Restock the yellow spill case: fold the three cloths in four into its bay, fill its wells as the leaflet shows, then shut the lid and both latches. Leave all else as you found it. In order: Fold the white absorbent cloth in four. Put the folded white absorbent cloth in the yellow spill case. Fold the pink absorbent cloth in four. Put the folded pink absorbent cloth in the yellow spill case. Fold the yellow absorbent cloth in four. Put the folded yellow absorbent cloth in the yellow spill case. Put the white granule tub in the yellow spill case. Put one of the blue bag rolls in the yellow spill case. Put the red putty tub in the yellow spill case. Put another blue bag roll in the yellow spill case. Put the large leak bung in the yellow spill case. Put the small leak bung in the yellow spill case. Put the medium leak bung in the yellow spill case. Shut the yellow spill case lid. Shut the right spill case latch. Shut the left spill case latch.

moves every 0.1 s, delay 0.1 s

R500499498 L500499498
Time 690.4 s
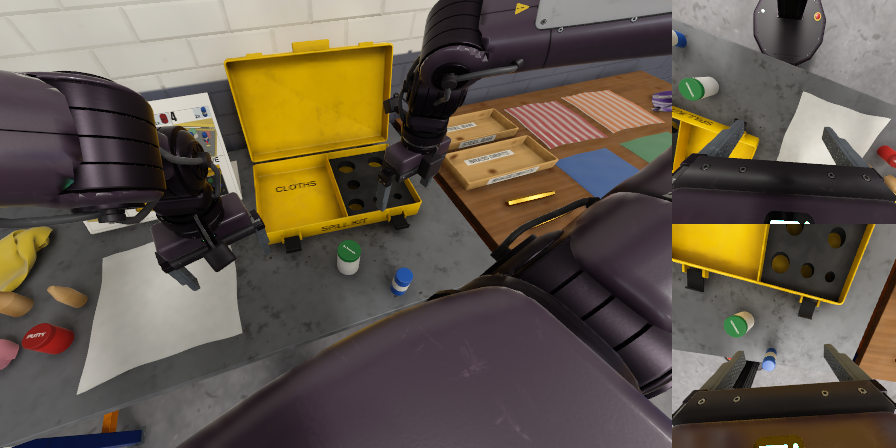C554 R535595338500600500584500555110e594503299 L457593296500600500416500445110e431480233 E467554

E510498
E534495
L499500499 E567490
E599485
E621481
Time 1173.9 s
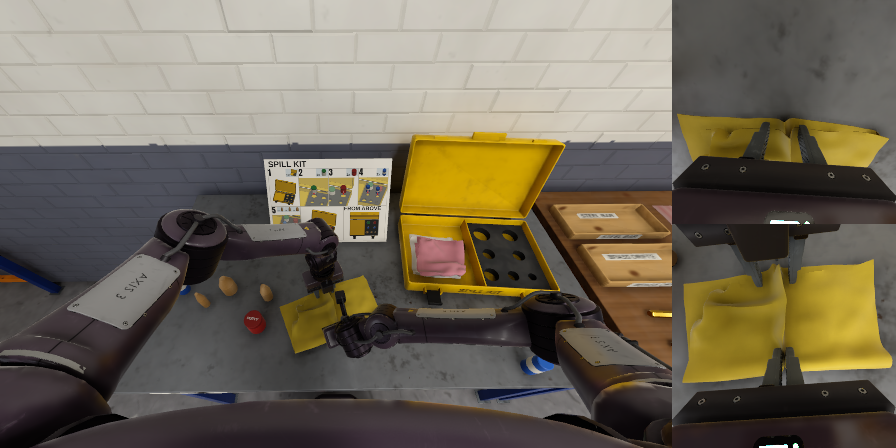C552 R501693307485591538593500536005e587598276 L490694333501600497593500537039e444577300 E500552

hold
hold
hold
hold
L499502499500500500496
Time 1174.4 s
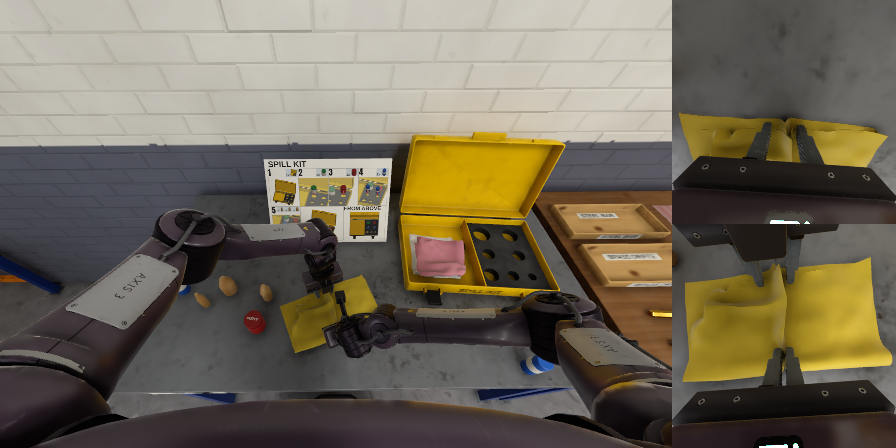C552 R501693307485591538593500536005e587598276 L490694333501600497593500537034e443577300 E500552

hold
hold
L499501498500500500495
hold
hold
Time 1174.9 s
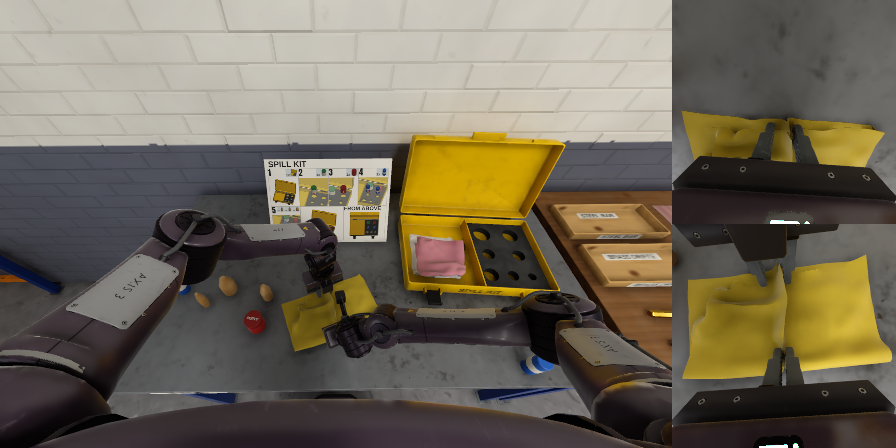C552 R501693307485591538593500536005e587598276 L490694333501600497593500537025e443577300 E500552

hold
L499502499500500501496
hold
L499501498500500500500
hold
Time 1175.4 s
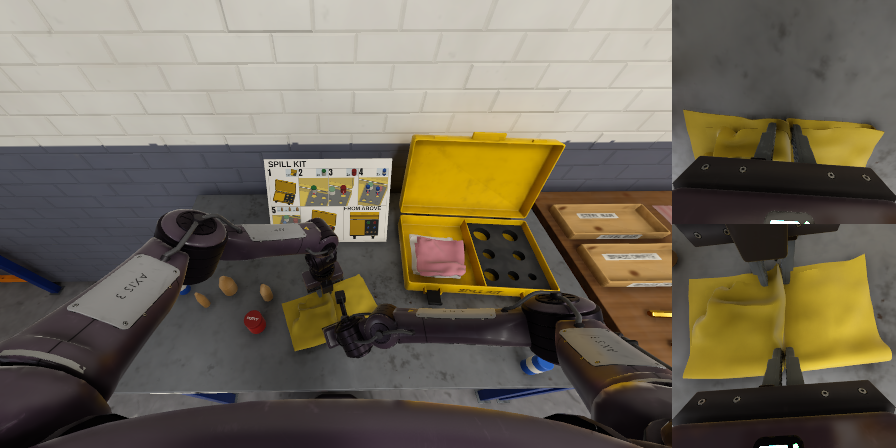C552 R501693307485591538593500536005e587598276 L490694333501600497593500537022e444577300 E500552

hold
hold
L499502498500500500496
hold
L499501498
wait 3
L499501498500500500495
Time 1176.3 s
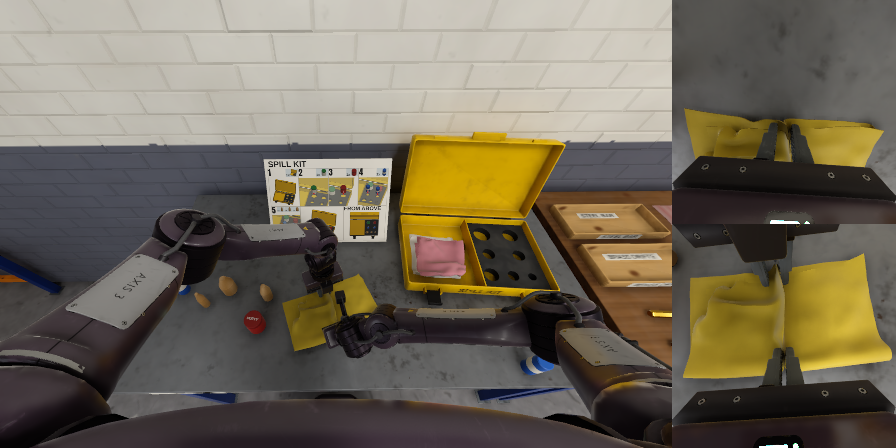C552 R501693307485591538593500536005e587598276 L490694333501600497593500537018e443577300 E500552

hold
hold
hold
L499501498500500500496
hold
hold
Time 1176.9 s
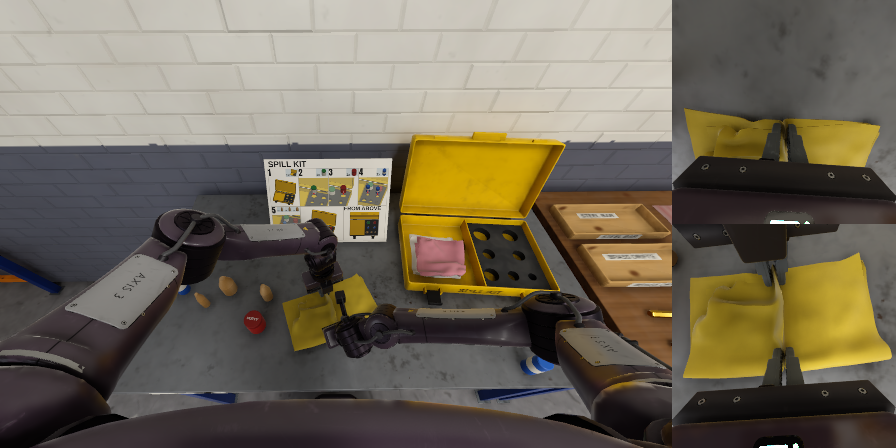C552 R501693307485591538593500536005e587598276 L490694333501600497593500537009e443577300 E500552

hold
L499501498500500500497
hold
L499501499499500501503
hold
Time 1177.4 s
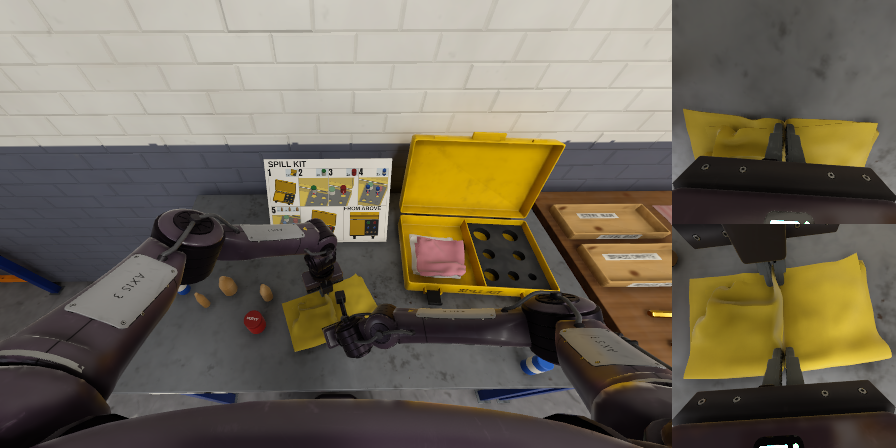C552 R502693307485591538593500536005e587598276 L490694333501600496593500537004e444577300 E500552

L499501498500500500495
hold
hold
hold
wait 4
R501492499 L499491499
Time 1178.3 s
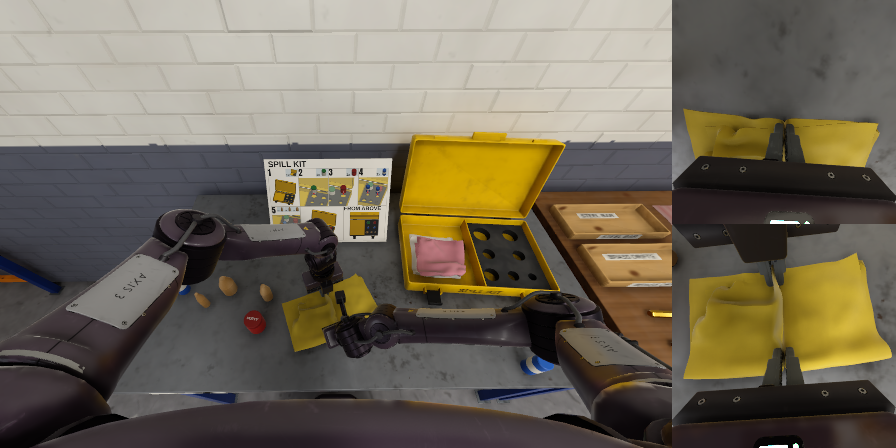C552 R501693307485591538593500536005e587598276 L490694332501600496593500537003e443577300 E500552

R501483499e505496502 L499481499
R500477500500500500495e505495502 L500476499e493484506
R499477499 L500477498499500500500
R500477499 L500476498
R499477499 L500476498499500499500
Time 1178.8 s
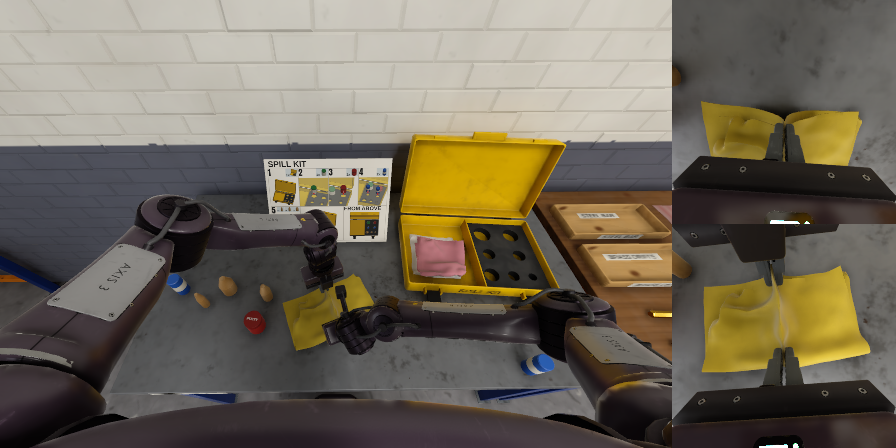C552 R502683306485591538593500537004e590596275 L490684332501600496593501537003e438569302 E500552

R499477500 L500477499
R499479500 L500479499499500500500
R500487500 L499487499
hold
L500499499
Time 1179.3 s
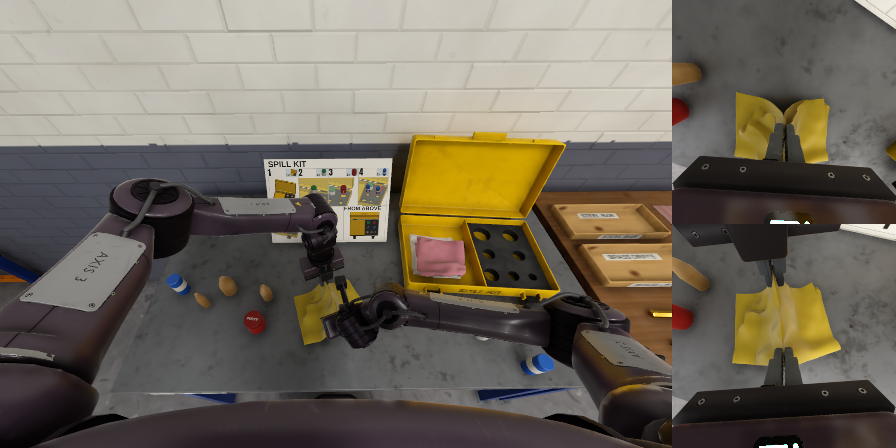C552 R502673307485591538593500537003e592597274 L490674332502600495593501537003e435565303 E500552

hold
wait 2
R499500499
R498500499
hold
hold
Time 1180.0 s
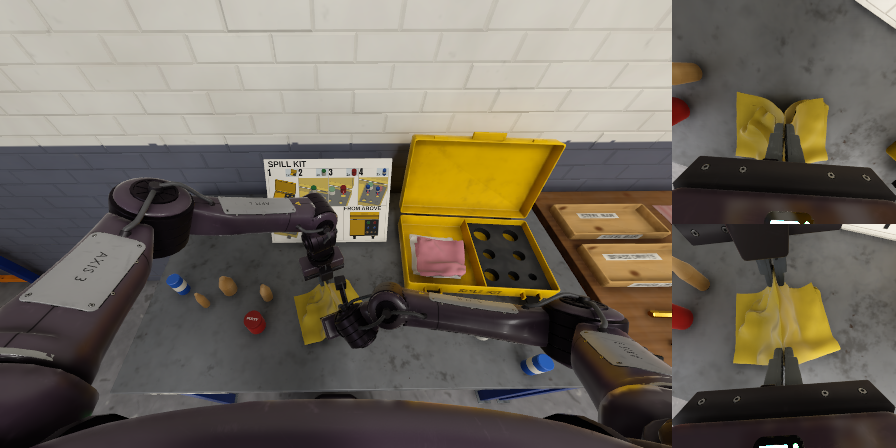C552 R501674307485591538593500537003e591597274 L490674332502600495593501537003e435565303 E500552

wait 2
R502494504499496498500e497498505 L498493503498495498500
R504488510497491496500 L497486508497490496500
R505485512496489495500 L495484510496488495500
R505486512496489494500 L495485508496488495500
R505486512496490494500 L496486506496488495500
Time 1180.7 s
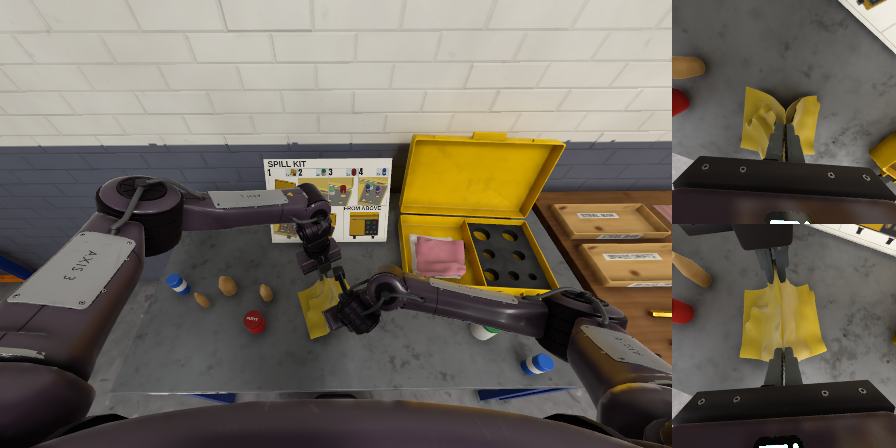C552 R503669311485594532587497549003e589595277 L489669336508599490587498550003e430563303 E500552

R505486511496490495500 L498486504496489495500
R506487510496489495500 L498486502496489495500
R506487510496489495500 L498486501497488495500
R505487511499488496500 L498486500499486496500
R505488512502487497500 L498487499501485497500
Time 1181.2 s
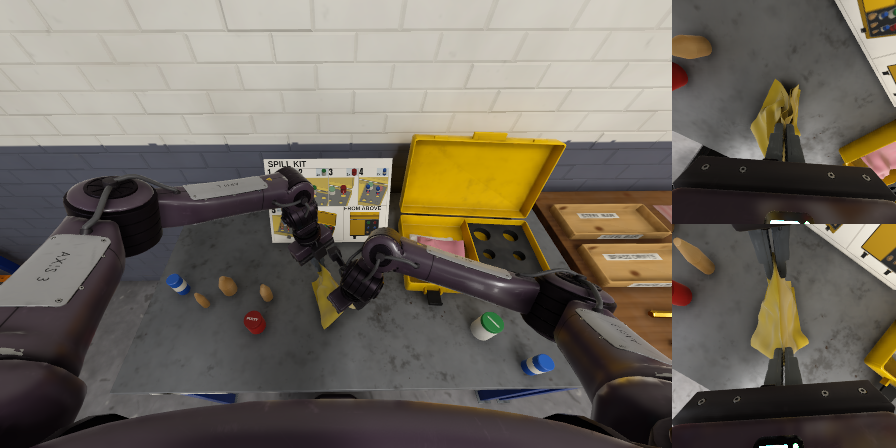C552 R506661318489597523575493566003e586591283 L488661338520597488573494569003e422562301 E500552

R506488511503486498500 L498489498503484498500
R507489510503485499500 L498489498503484499500
R507489511503485499500 L499489498503484499500e485498494
R506490511503486498500 L499489497503484498500e485497494
R505489511503486498500 L498489497503484498500e487500494
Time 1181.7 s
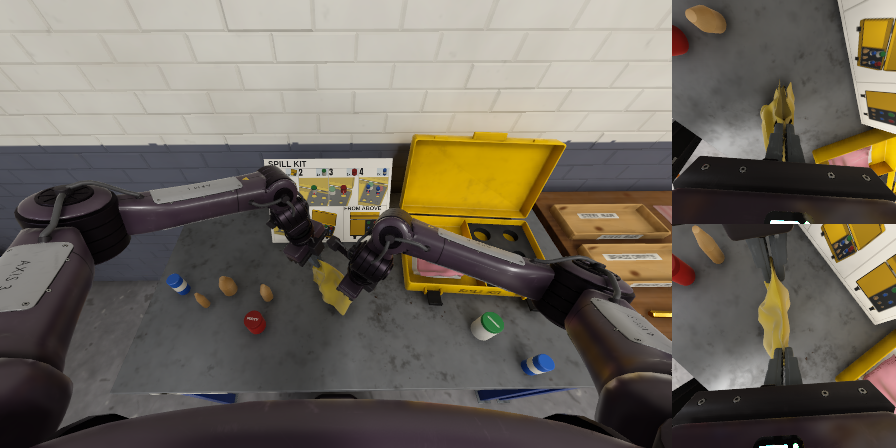C552 R510656325485596524554487583003e591585285 L487655338525597499548488587003e411562297 E500552

R506489510503486499500 L498489497503484498500
R505488510503486499500 L498489497503484498500
R505488510503486498500 L499488498503485499500
R505487511503486498500 L500487499503485499500
R504486511503486499500 L500486500503485498500
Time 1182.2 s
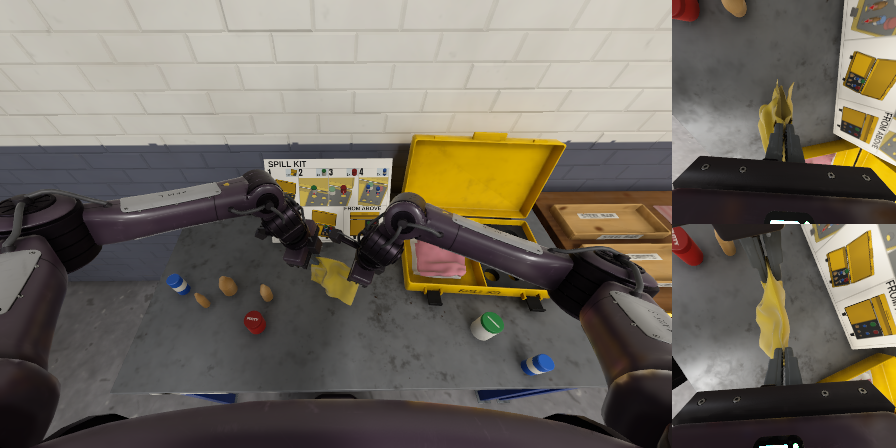C552 R513650331482595525529481594002e594580286 L486649337526596513520481596003e405562293 E500552

R503482513504490499500 L500483502504487499500
R503478515505493499500 L500478505505490500500
R502475516506494499500 L501475507505492500500
R502475515506495500500 L502475508505493499500
R501479512505495500500 L502479508506492499500
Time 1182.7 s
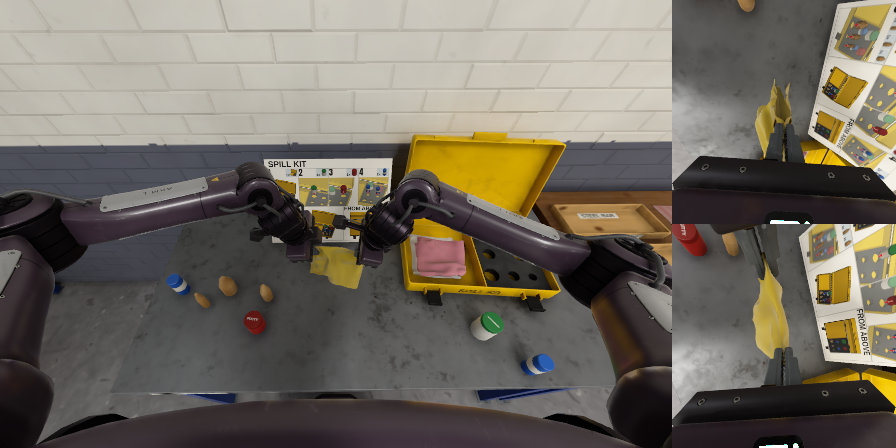C552 R514638340479593530513472595002e596575288 L487638340524593526499473596003e403560293 E500552

R500484509505495500500 L501484506506492500500
R500491504 L500491503
L501497500501499500500
hold
hold
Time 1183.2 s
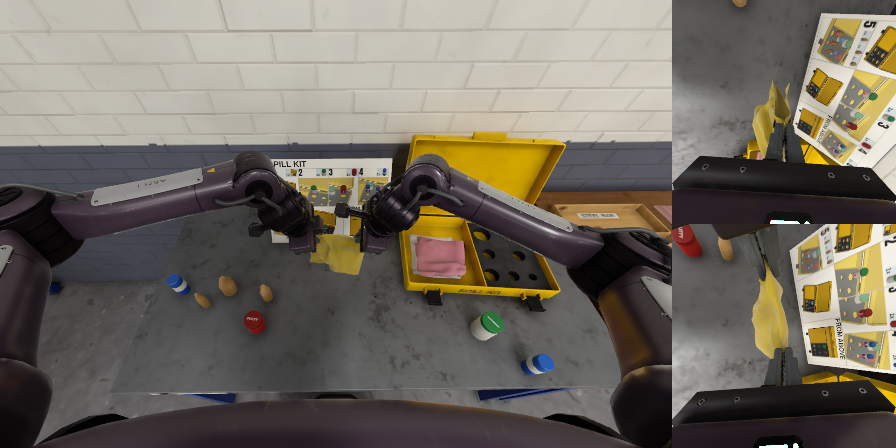C552 R514633343477591534508467594002e597573288 L487633343522592534491467594003e403558293 E500552

hold
hold
hold
R501499498 L500499498
hold
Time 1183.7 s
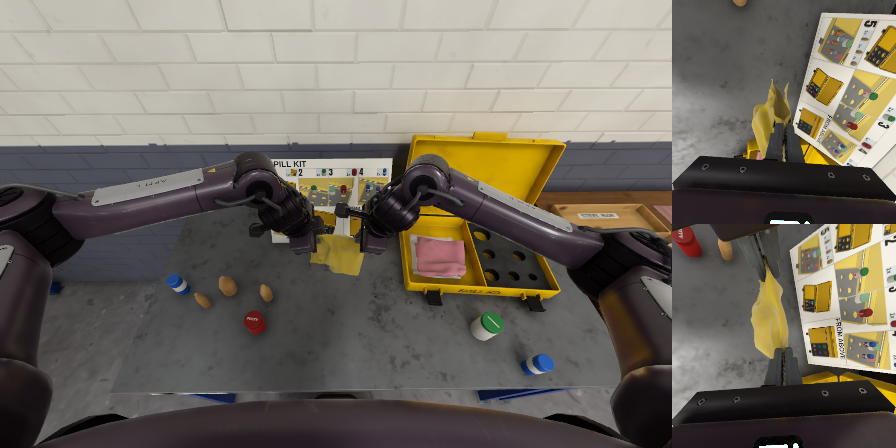C552 R514633343477591534508467594002e597573288 L487633343522592534491467594003e403559293 E500552

hold
hold
hold
hold
hold
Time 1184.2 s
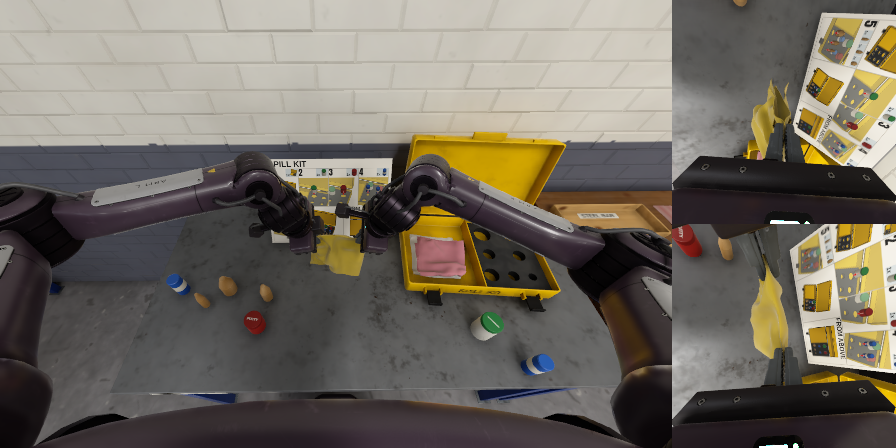C552 R514633343477591534508467594002e597573288 L487633342522592534491467594003e403559293 E500552

hold
hold
hold
B500499500
B500494500
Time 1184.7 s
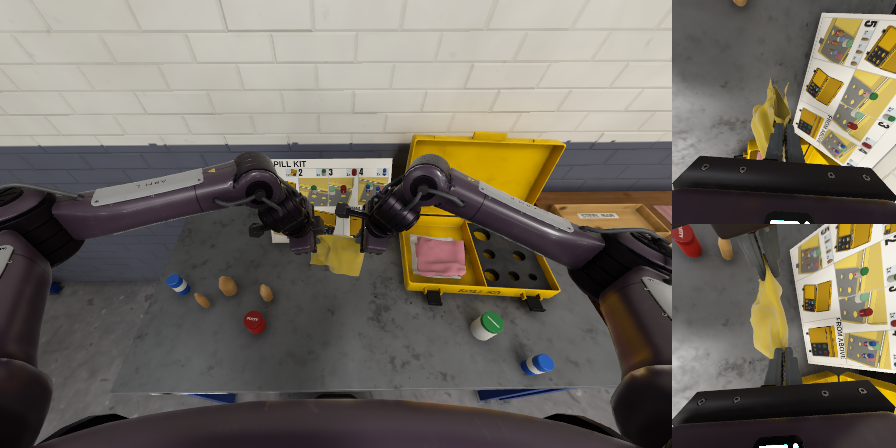C552 R514633343477591534508467594002e597573288 L487633342522592534491467594003e403559293 E500552

L500500498 B501486499
B502476498
L505499499 B502467498
B502459498
B502453497
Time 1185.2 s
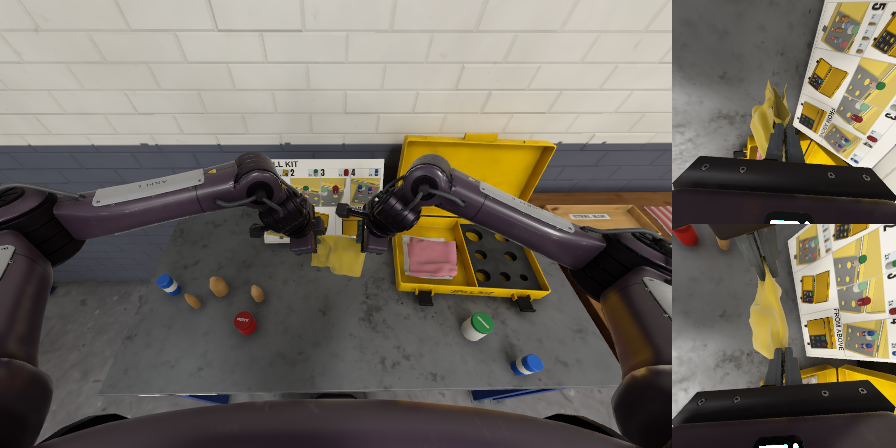C552 R516633343477591534508467594002e602573287 L488633342522591534491467594003e408559293 E500552

B503447497
B503444497
B503442497
B503441496
B503441496
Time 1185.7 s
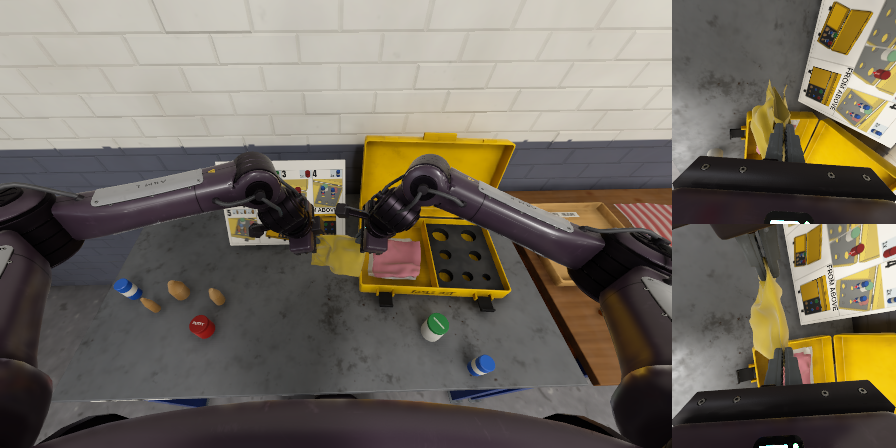C552 R515633343477591534508467594002e601573288 L487633342522592534491467594003e407559293 E500552

B503444496
B503448497
B503453497
R497499499501500499500 B502459498
B502467498
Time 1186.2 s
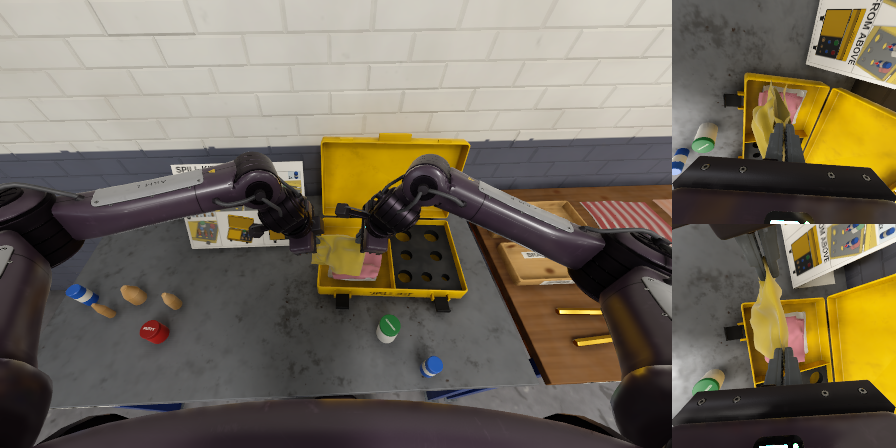C552 R514633343477591534508467594002e598573288 L487633342521592534491467594003e404559293 E500552

B502476499
B501485499
hold
hold
hold
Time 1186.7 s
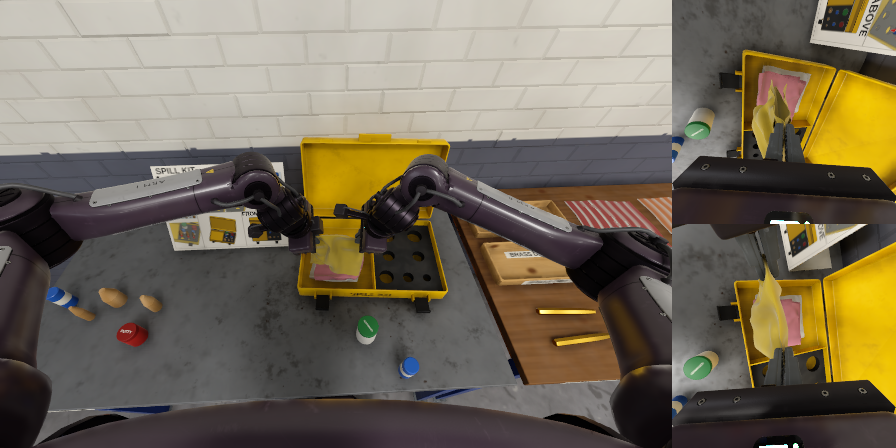C552 R514633343477591534508466594002e595573288 L486633342522592534491467594003e401559292 E500552

hold
hold
hold
hold
hold
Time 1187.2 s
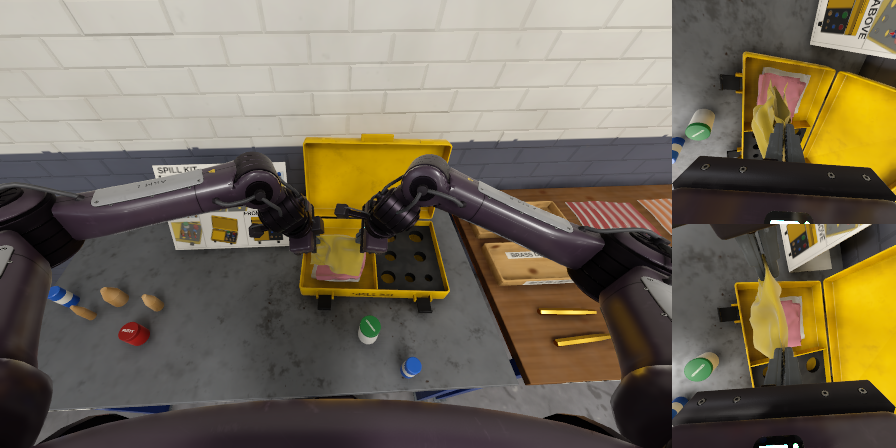C552 R514633343478591535508466594002e597573288 L487633342522592534491467594003e403559293 E500552

hold
hold
hold
hold
R502504518502502499500 L502504521503501501500
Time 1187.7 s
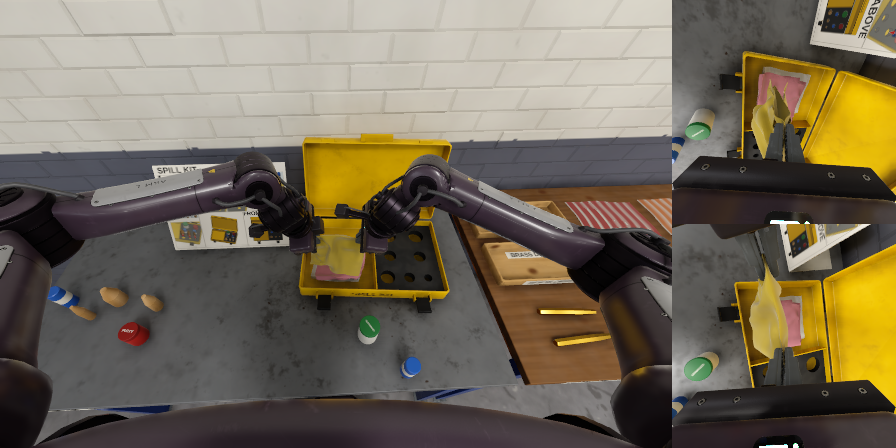C552 R515633343478591535508466594002e597573288 L487633342522592534491467594003e403559293 E500552

R504508538504503498500 L504509542505502502500
R503511546506503498500 L503513548506501501500
R502513546507502499500 L501513547507499500500
R501513543507501500500 L500512544507498500500e518505508
R500511542507501500500 L501511542507499500500e520504508
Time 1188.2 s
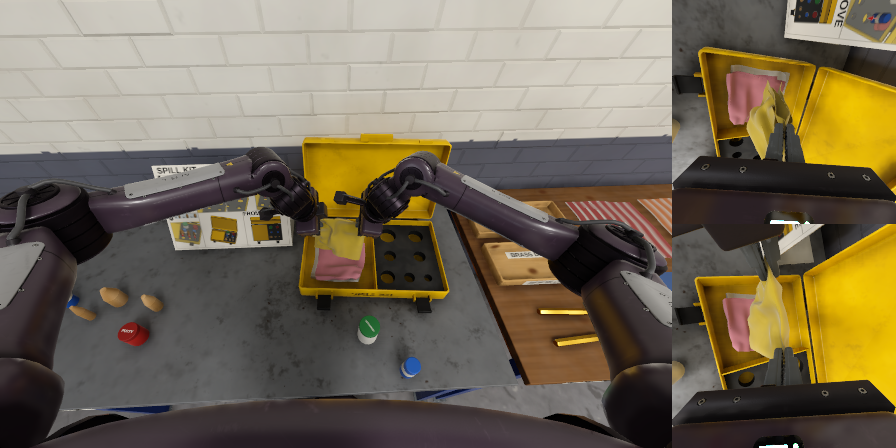C552 R516639364481589543511459590002e590575291 L488639364520589542493459591003e412561297 E500552

R501510541507501500500 L501510541507499499500e522506508
R501509539507501500500 L500510539507499499500
R501510536505501500500 L500510536505499500500
R500510528504501500500 L500511528503499500500
R499517497501500500500 L500518497
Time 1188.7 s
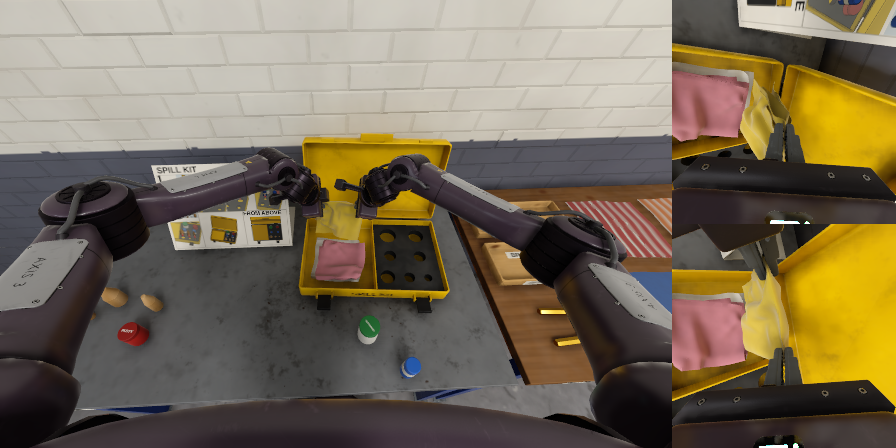C552 R516645386483584551513450586002e580575296 L489645386520584550491450586003e424564301 E500552

R499524465498499500500e511510490 L499524465498500500500
R499523451496499500500e516511487 L498523451496501500500
R498521450494499501500e513510488 L499521450495501500500
R499526455493499501500 L499526455494501500500
R499531462494498500500 L498531462493502500500
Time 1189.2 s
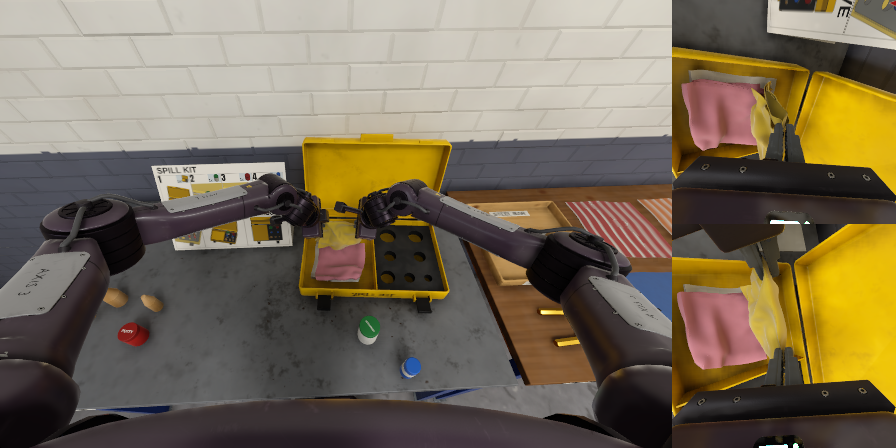C552 R516658368481587546512456589002e588581289 L488658368520587545492455589003e415571296 E500552

R499535467494498500500 L499536467493502500500
R499535471495499500500 L499536471494501500500e504513496
R500532476496499500500 L499532475496501500500
R500527480497499500500 L499526481498501500500
R500521486498499500500 L500521486498500500500
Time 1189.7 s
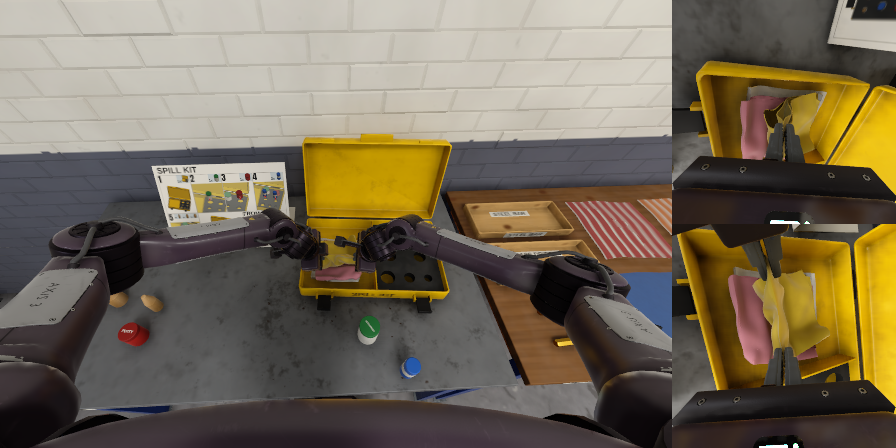C552 R515677352480591536510465593002e589588284 L488677352521591536494465593003e415578292 E500552

R500516491 L500515491
R500508495499500500500 L500508495
hold
hold
R500499499
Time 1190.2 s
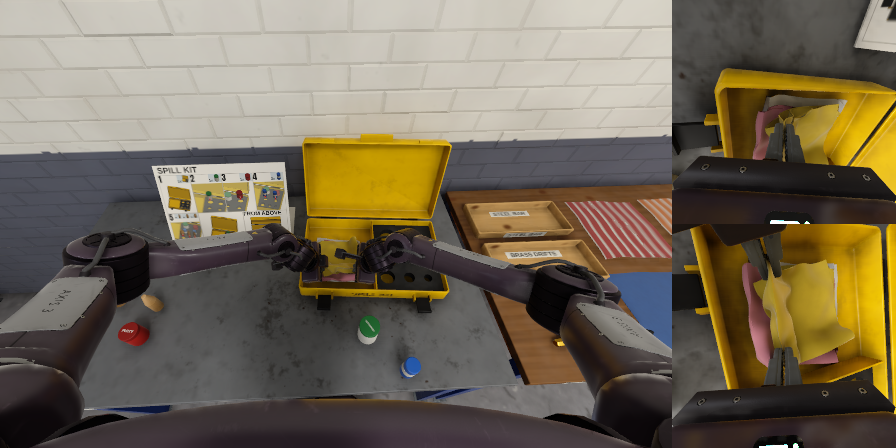C552 R515682349480592535509467594002e588590283 L488683349521591534494466594003e416580292 E500552

hold
hold
hold
L500499500
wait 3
R500499496 L499499495
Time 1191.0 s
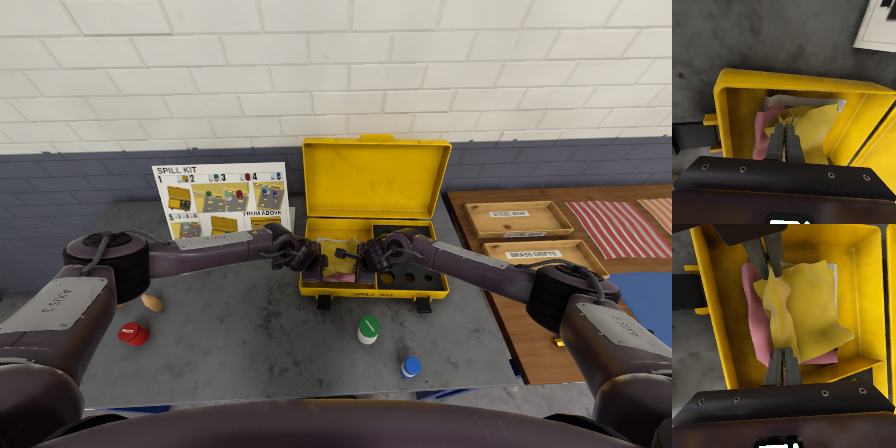C552 R515682349480592535509467594002e588590283 L488682350521591534494466594003e416580292 E500552

R500499493 L499499493
R500499493 L500499493
R500500495500500500524 L500499495500501500523
R500500497
L501499498
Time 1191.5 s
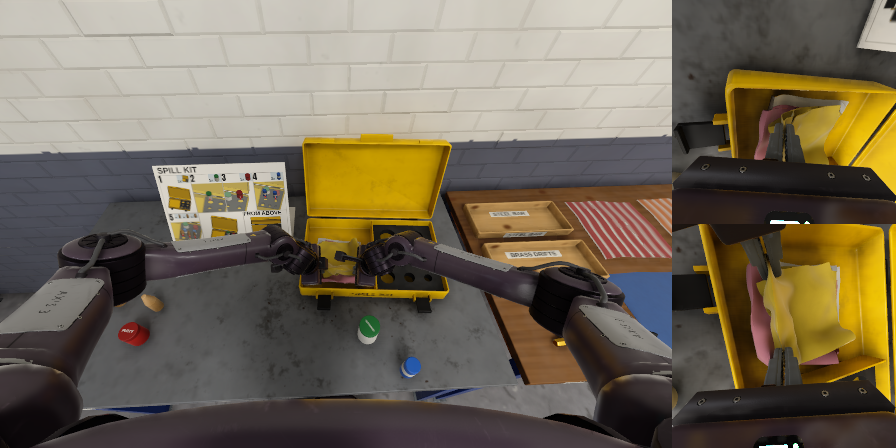C552 R515683347480592535509467594002e589590283 L488682347522591534495466594009e415580291 E500552

R500498497 L501499497
R500497495 L500498495
R500496492 L500496492
R500495490 L500495490
R501494490 L499494491
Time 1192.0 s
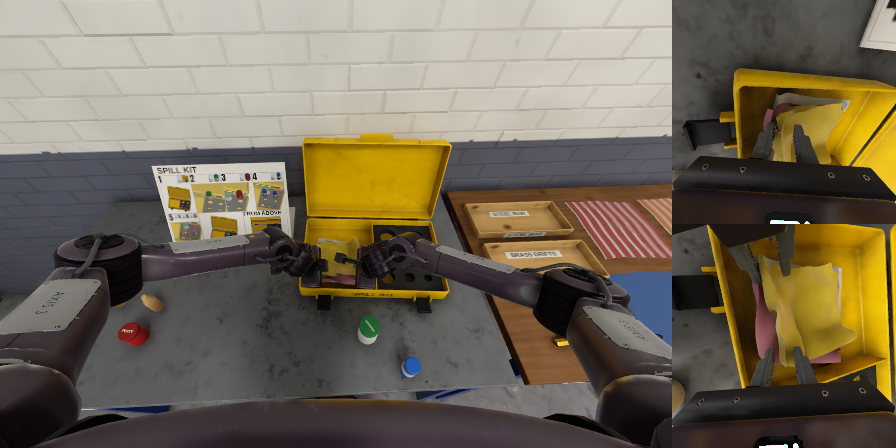C552 R515681344480592535509467594026e591590281 L488681344522591534495466594026e413580291 E500552

R501493492 L499493493
R501490495 L499489495
R501487497 L499486497
R501482498 L499482498e497490504
R502478498e505491504 L498479498
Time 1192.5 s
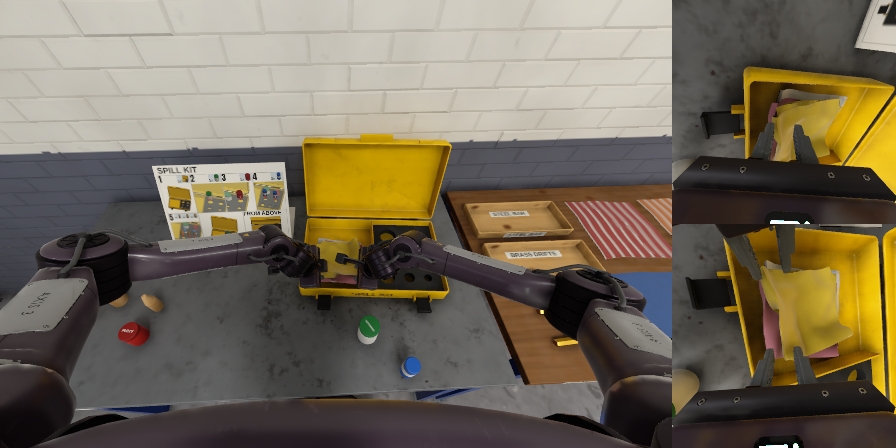C552 R516675341480592535509467594026e594588281 L488675342522591534495466594026e410577291 E500552

R502476498e505490504 L498476498
R503476497e505491503 L498475497
R504476496500500499500 L495476496500500501500
R505476495500500498500 L494476495500500502500
R508476494500500497500 L492476493499500503500
